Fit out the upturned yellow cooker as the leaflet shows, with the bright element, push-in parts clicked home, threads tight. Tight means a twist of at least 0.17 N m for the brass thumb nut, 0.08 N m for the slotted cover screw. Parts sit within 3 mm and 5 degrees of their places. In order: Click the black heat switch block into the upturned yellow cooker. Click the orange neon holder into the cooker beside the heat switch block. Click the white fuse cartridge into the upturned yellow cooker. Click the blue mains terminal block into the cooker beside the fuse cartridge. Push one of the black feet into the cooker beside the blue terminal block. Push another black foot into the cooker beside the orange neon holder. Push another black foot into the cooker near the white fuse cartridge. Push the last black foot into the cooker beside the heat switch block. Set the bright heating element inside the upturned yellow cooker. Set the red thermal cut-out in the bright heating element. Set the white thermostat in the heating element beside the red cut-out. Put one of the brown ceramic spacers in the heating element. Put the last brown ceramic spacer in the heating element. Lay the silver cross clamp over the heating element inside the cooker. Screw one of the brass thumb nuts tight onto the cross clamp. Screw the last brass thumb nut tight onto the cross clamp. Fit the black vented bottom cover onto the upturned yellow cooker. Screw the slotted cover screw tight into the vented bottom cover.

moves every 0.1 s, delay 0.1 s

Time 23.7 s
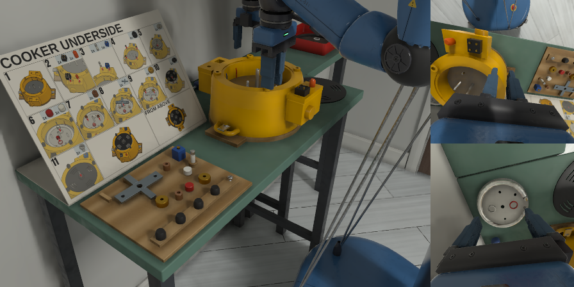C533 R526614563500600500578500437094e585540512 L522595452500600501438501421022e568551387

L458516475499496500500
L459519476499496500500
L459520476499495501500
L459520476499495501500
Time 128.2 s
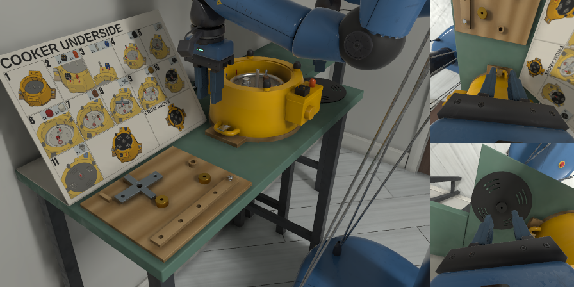C533 R572614528500600500488500401042e629549472 L490602445501600500422500562031e554549398

L470517463500501500500
L470517463
L470516463500501501500
L470516463
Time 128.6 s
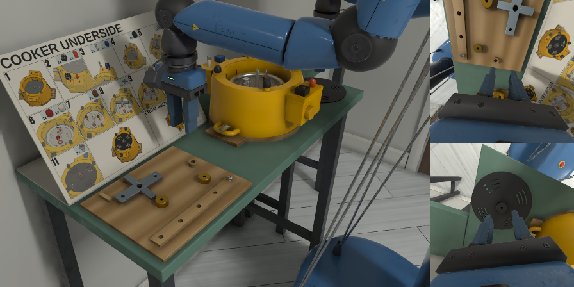C533 R572614528500600500488500401042e629549472 L477610429501600501423500564031e548548396

L471516464499501501503
L476515471
L482515479
L490516488
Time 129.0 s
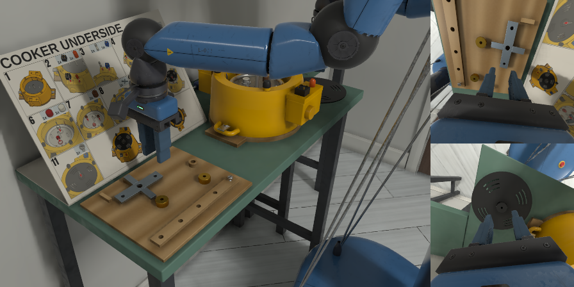C533 R572614528500600500488500401042e629549472 L465617414500600500424500565034e541546394

L496515495
L500510499
hold
hold
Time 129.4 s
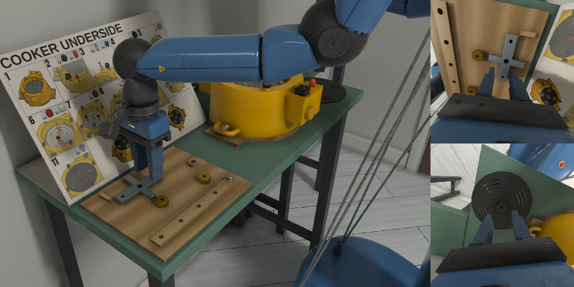C533 R572614528500600500488500401042e629549472 L463622412500600500424500565034e539546394

L499501501504501504500
L497504502507501508500
L498508501506500508500
L499511501504500506500
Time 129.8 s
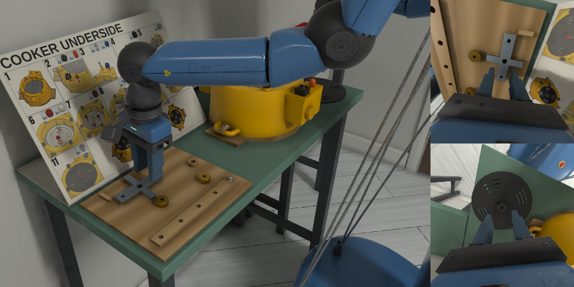C533 R572614528500600500488500401042e629549472 L462624413493600506425490565034e544547393

L500512501502500503500
L499509501
L499505500
L500501500
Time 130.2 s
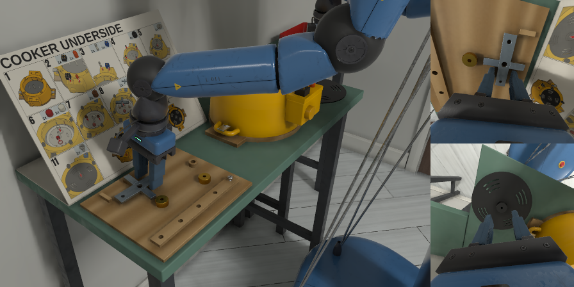C533 R572614528500600500488500401042e629549472 L462628413489599509425486565034e544548392

hold
L501499500500500500466
hold
L500500500
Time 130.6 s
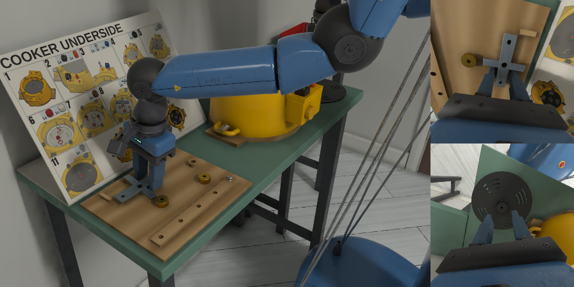C533 R572614528500600500488500401042e629549472 L462628413489599509425486565033e544548392

hold
hold
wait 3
L500496500
L501490501
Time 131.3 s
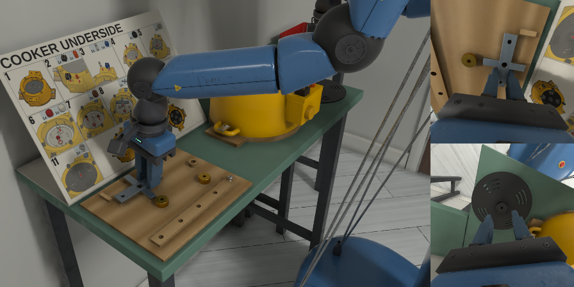C533 R572614528500600500488500401042e629549472 L462628413489599509425486565021e544548392

L505481506
L511474513
L519472523499500499500
L526474531499500498500
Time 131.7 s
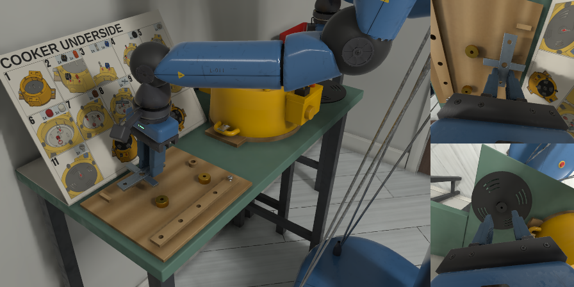C533 R572614528500600500488500401042e629549472 L466619417489599509425486564021e550549393

L528476534499499498500
L528477535499499498500
L528476535499500498500
L528476534499500498500
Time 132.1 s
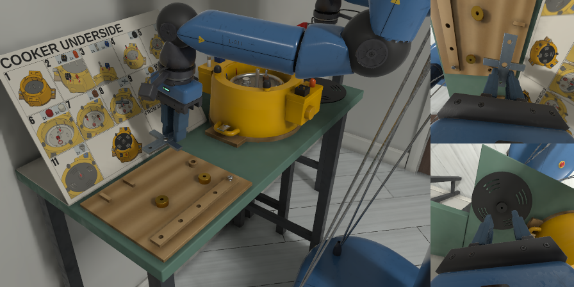C533 R572614528500600500488500401042e629549472 L478608432491599506424489564021e556550394

L528476534499499498500
L529477535499499498500
L529479536499500498500
L529481536499500497500
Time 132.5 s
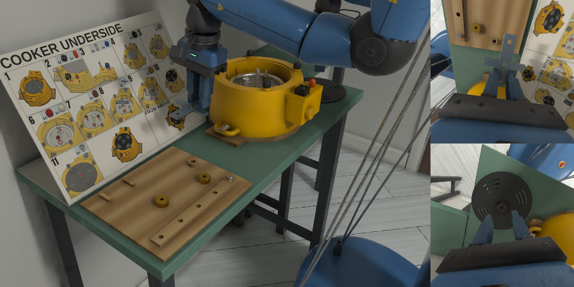C533 R572614528500600500488500401042e629549472 L491598447493600504423492564021e557550396

L530484537
L530487538499500498500
L531492539499499498500
L532496540499499498500
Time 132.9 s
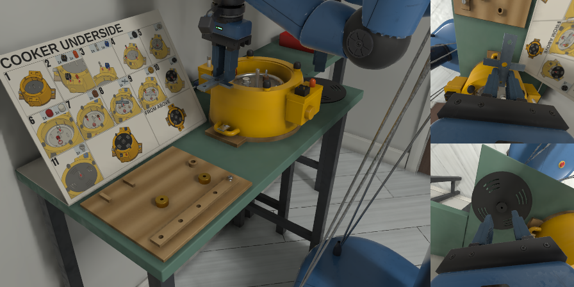C533 R572614528500600500488500401042e629549472 L504591464496600503423495563021e557549403

L532497540499500498500
L531497539499500498500
L530498537
L528500534500499498500
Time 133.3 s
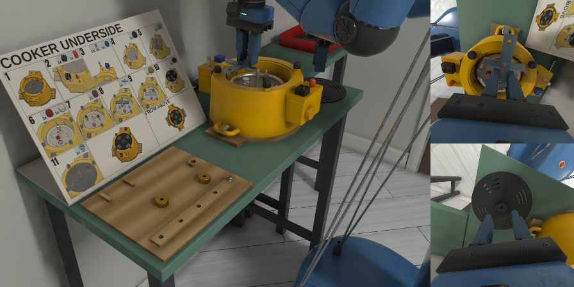C533 R572614528500600500488500401042e629549472 L519590481498600500422498563021e556547412

L521507525
L512513514500500499500
L505513506
L501509502
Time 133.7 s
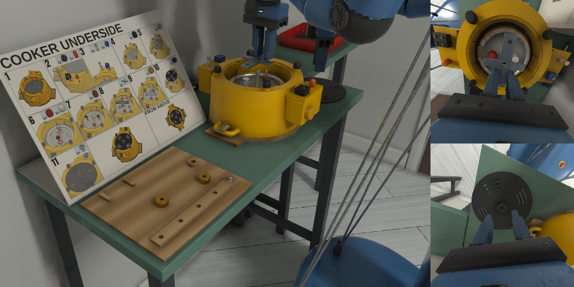C533 R572614528500600500488500401042e629549472 L527594491500600500422500562021e556545417

L500505500
hold
hold
hold
